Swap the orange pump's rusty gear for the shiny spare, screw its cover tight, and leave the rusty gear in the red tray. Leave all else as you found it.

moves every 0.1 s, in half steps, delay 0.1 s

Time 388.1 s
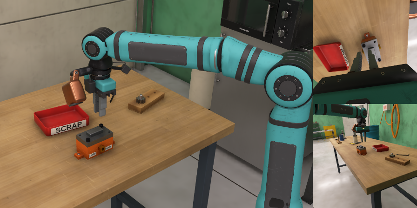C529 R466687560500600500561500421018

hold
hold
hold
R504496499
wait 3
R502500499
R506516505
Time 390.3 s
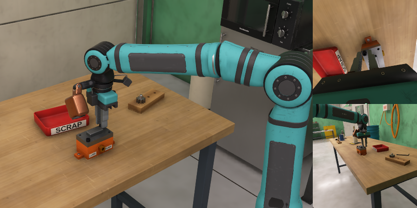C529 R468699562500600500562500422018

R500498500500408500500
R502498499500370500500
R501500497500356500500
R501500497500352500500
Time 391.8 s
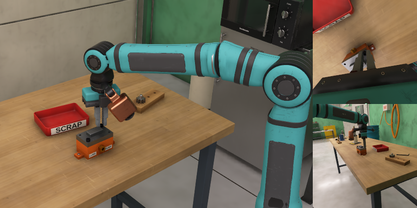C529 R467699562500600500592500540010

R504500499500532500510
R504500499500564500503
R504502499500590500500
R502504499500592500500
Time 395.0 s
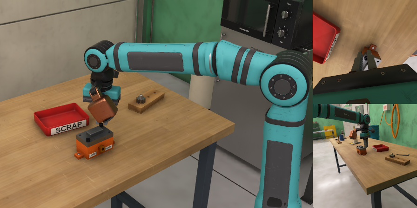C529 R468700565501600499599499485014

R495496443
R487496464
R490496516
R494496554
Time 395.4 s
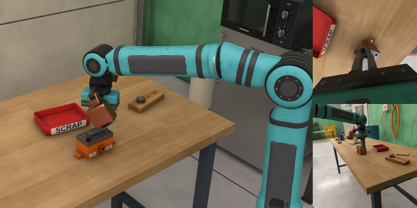C529 R467700558500600500599500484014

R509498556
R517498533
R514498483
R507498443
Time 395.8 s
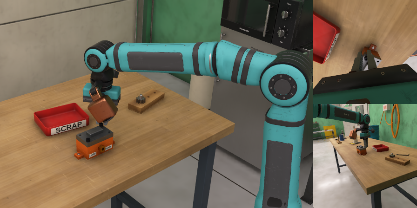C529 R468700565501600499599499485014

R495496443
R489496466
R491498518
R498498553
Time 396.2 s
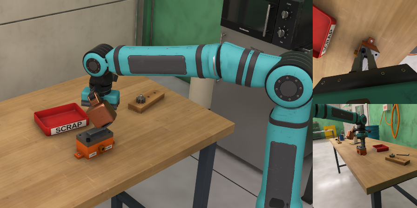C529 R467699558500600500599500484014

R509498554
R515498529
R512498479501500502500
R507498443
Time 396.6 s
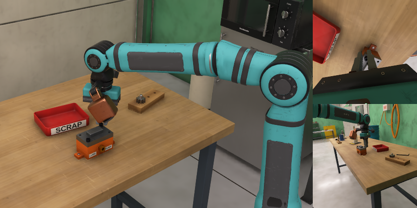C529 R468700565501600499599499485014

R495496443
R489496466
R491496505
R496498526
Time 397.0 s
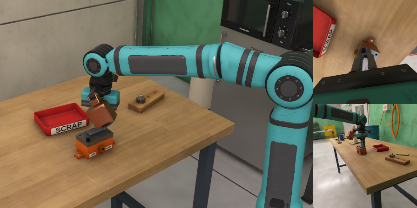C529 R467700558500600500599500484014

R503498529
R507498517
hold
R506498500
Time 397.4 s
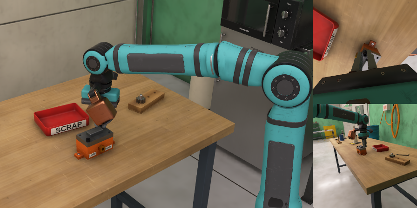C529 R467700562500600500599500484014

hold
hold
hold
hold
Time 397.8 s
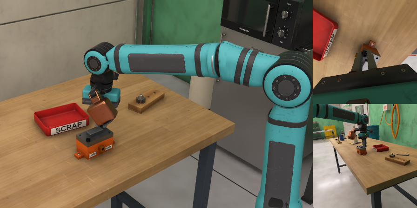C529 R468700562500600500599500485014

hold
R502498499500500500486
hold
hold
hold
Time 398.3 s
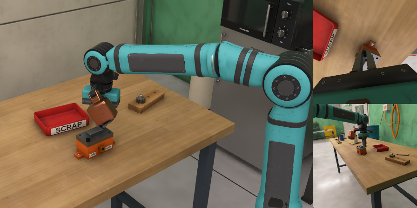C529 R468700562500600500599500485012

R502498499500482500500
R502498499500448500500
R502494499500422500500
R502490499500414500500
R502488499500430500500
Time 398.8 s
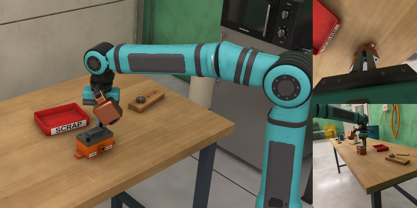C529 R468700562500600500600500506012

R502490499500458500500
hold
hold
hold
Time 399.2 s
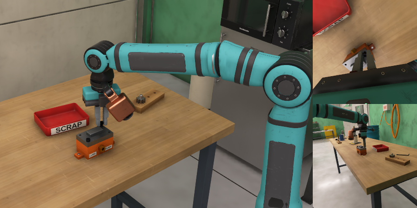C529 R468698562500600500594500535012

hold
R501472497
R506448505
R521426533500506500500
R541422569500514500500
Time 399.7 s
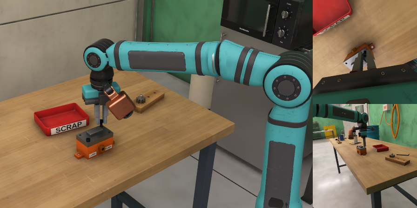C529 R468695562500600500593500536012

R558440605500520500500
R570462629502524499500
R578482641502524499500
R580492647502524499500
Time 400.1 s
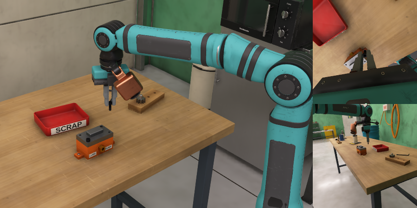C529 R475685575500600499596501527012

R582496646502524499500
R582498646502524499500
R582500646502524499500
R582500646502524499500
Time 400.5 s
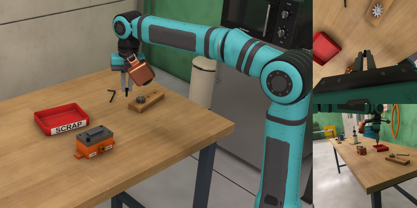C529 R487684599499600499599501514012

R582500648501524497500
R582504646501524497500
R579518643501526497500
R574538634502526499500
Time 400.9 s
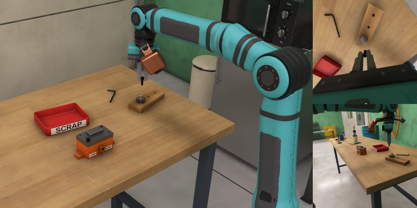C529 R500684622500600499600500501012

R559560607502522499500
R542574575502518499500
R523572541502512499500
R511560515502508499500
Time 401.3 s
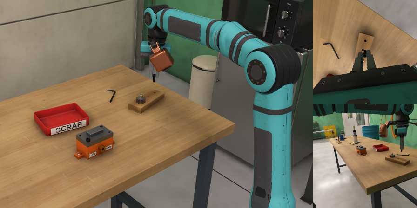C529 R510692642500600499599500489012

R503540503
R501528497
R499514498500502500500
hold
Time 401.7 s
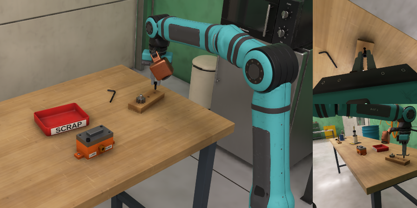C529 R512701644500600500599500485012

hold
R501498497
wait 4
R499496496
hold
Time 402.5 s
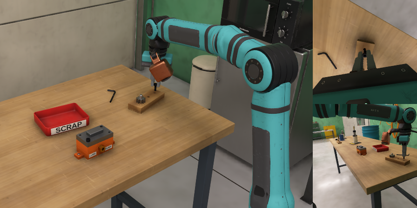C529 R512702644500600500599500484012

hold
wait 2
R501500497
R501504497
R499508498
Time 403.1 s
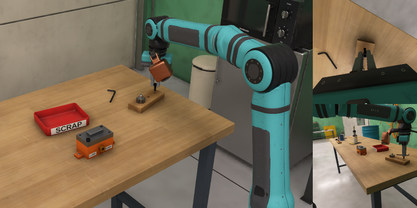C529 R512702644500600500599500484012

R499512498
R499512498
R501512497
R501512497
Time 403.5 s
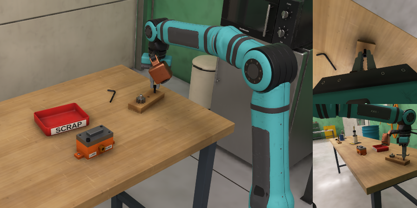C529 R511704644500600500599500484012

R501512497
R501512497
R501512497
R501512497
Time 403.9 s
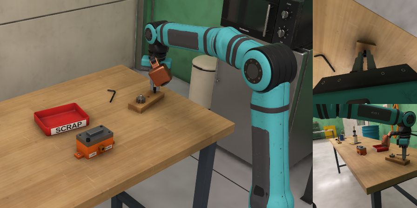C529 R511707644500600500599500484012

R501512497
R501510497
hold
hold
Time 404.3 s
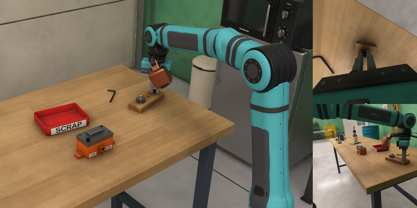C529 R511709644500600500599500484012

hold
R499498498500500500510
R499498498500500500507
hold
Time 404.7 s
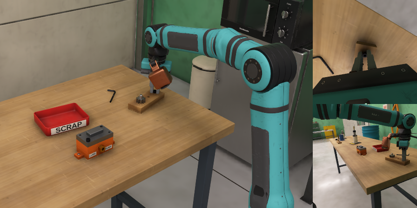C529 R511709644500600500599500484021

R501496497
hold
R501476496
R500452494500504500500
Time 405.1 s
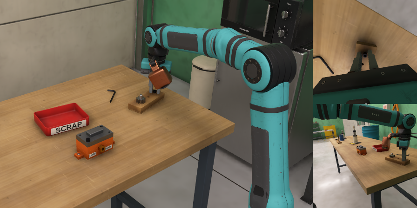C529 R511709644500600500599500484019

R490418476500510500500
R479396452500518500500
R461402416500522500500
R446424387500526500500
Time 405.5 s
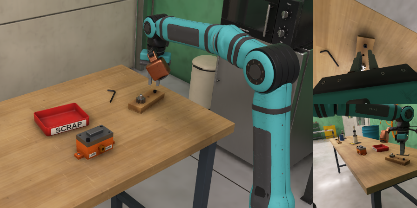C529 R509697640500600499598500478019

R435454365500528500500
R430478357500528500500
R430490350501528502500
R429498348501528502500
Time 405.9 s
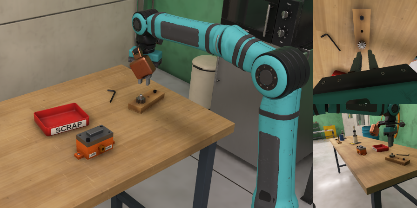C529 R499690619501600500593499464019

R429498348501528502500
R427500349498528501500
R427498349498528501500
R427500349498528501500
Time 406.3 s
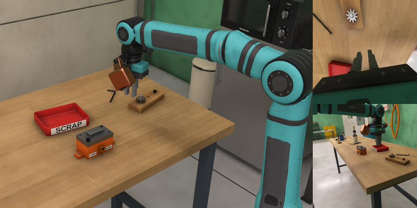C529 R488690596500600501586500450019

R427498349499528503500
R427498349499528503500
R427500349499528503500
R427500349498528501500
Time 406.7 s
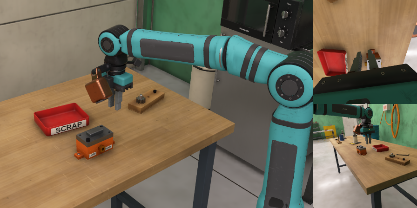C529 R476690572500600500577500437019

R428506353498526501500
R432512358498526501500
R444524381498522501500
R457534411499518503500
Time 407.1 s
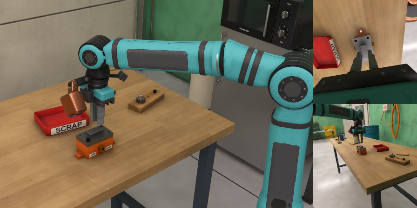C529 R464691549501600500567500426019

R475538447499512503500
R488538474
R497530490
R501522497
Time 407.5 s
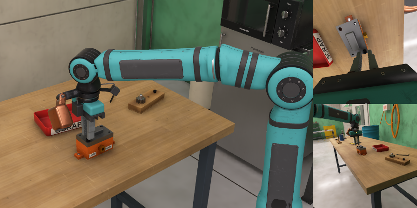C529 R460697540500600500562500421019

R502512499
R503504501500500500500
hold
hold
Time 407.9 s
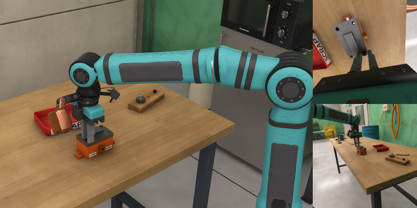C529 R460699540500600500562500421019

hold
hold
hold
R503498501
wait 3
R502498499500454500481
R502498499500408500500
R502498499500368500500
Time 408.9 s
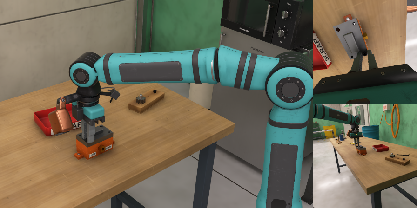C529 R460699540500600500564500424012

R502498499500354500500
R502498499500352500500
R502498499500352500500
R502498499499384498500
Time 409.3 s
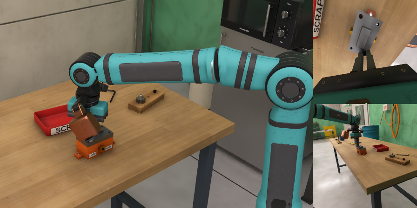C529 R460699540499600500599501488010

R504498499499428498500
hold
hold
hold
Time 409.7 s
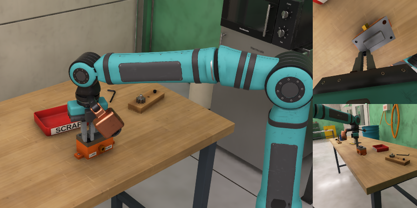C529 R460699540500600500592500539010

hold
R502498499500500500500
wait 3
R502498499500532500510
R504498499500564500503
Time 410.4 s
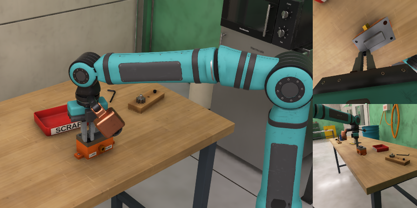C529 R460699540500600500592500540010

R504500499500590500500
R502502499500594500500
R494502494500568500500
R489502493500538500500
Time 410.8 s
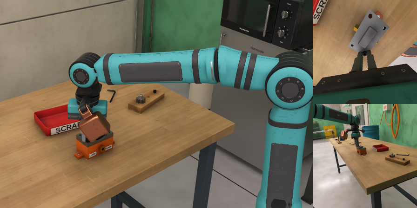C529 R460700540500600500600500495013

R491498511
R496498535
R508498539
R516498524
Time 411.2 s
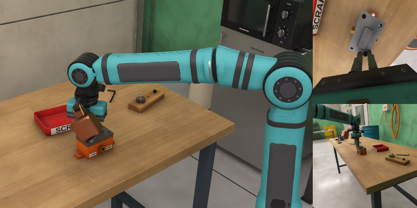C529 R460700541501600500599499484016

R514498479
R510498444
R495496443
R489496464
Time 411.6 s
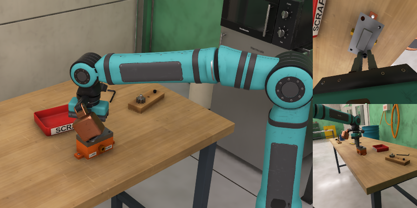C529 R460700540500600500599500484015

R490496516
R496498554
R509500556
R517500533
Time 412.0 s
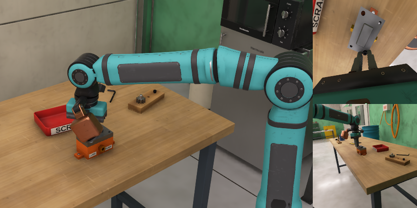C529 R460700541501600500599499485015

R515498483
R510498446
R495496443
R489496466
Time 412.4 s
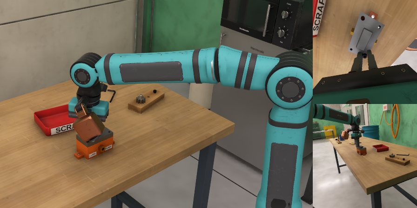C529 R460700540499600500599501484016

R490496516
R496496554
R509498556
R517498533
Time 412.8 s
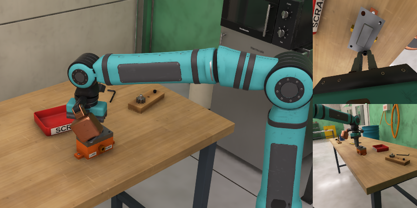C529 R460700541501600500599499485015

R515498483
R510498446
R495496443
R487496464
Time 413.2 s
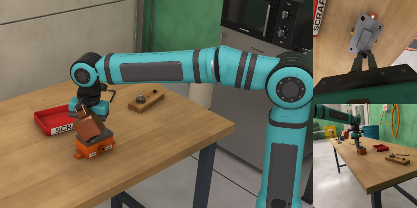C529 R460700540499600500599501484016

R490498516
R496498554
R510500558
R517498533
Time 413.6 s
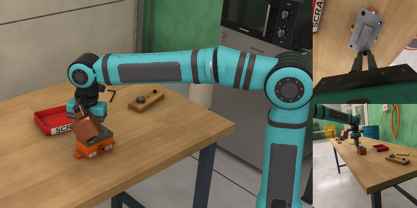C529 R459699541500600500599499485015

R515498483
R510498446
R495496443
R489496466
